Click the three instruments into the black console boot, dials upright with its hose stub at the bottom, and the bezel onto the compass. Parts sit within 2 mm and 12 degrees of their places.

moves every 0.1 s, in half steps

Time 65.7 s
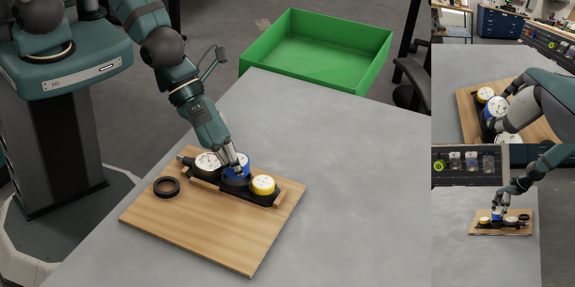C539 R507665438544589510522500402028t515517625i515575625m507545566e424570513

R504512502
R502504501
hold
hold
hold
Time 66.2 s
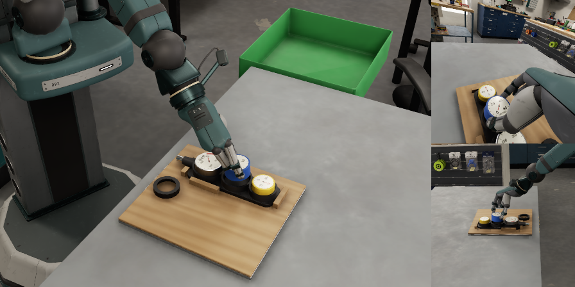C539 R507666438544589510522500402028t515517625i515575625m507545566e425570513

R503498499498492508500
R504498496495486513500
R504504497497490510500t499506499
R500508500500496504500
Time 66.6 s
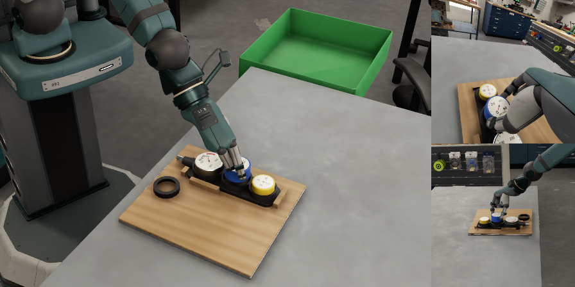C539 R507667438537592511529500404028t515517625i515575625m507545566e426571512

R500504500
hold
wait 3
R500502500t501510499i501490499
Rt502514498i502486498m500500499
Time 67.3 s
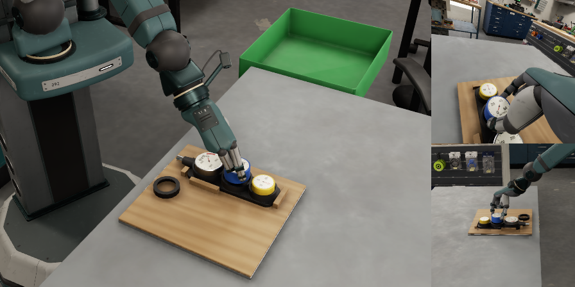C539 R507668438537592511529500404027t514517624i515575625m507545566e426571512

R500502500t502515498m500500498
R500504500i502486497
R500508500
R500512500m500500499
